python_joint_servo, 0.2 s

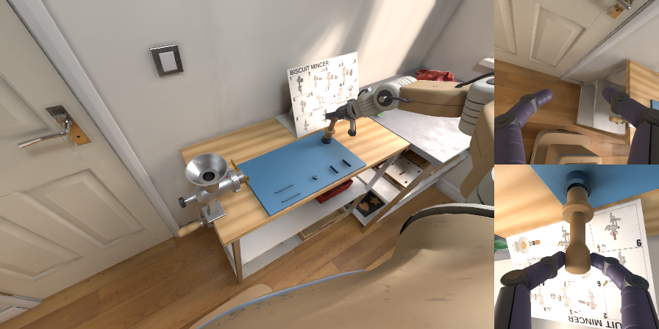R joints 78 73 -101 69 -26 -13 22, 503 -683 144, 62 -33 -71, 48 88 0, 23, tips 0 -19 145, 0 20 146. L joints 119 86 -103 127 -60 -5 -118, 428 380 308, 65 -25 -72, 17 -87 45, 60, tips 0 39 146, 0 -38 146. Torso joints 538. Base. Head -29 49. Camera 87 -39 624, 58 -32 -75, -49 -87 0
right.servo_j([1.358, 1.280, -1.760, 1.196, -0.451, -0.234, 0.380])
right.gripper.move(0.023)
right.move_thumb(0.000, -0.019, 0.145)
right.move_index(0.000, 0.020, 0.146)
left.servo_j([2.084, 1.501, -1.804, 2.217, -1.046, -0.089, -2.059])
left.gripper.move(0.060)
left.move_thumb(0.000, 0.039, 0.146)
left.move_index(0.000, -0.038, 0.146)
torso.move(0.538)
base.move(0.000, 0.000, 0.000)
head.move(-0.507, 0.849)

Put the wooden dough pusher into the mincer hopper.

right.servo_j([1.413, 1.308, -1.732, 1.227, -0.529, -0.244, 0.363])
right.gripper.move(0.008)
right.move_thumb(0.000, 0.006, 0.134)
right.move_index(0.000, -0.016, 0.127)
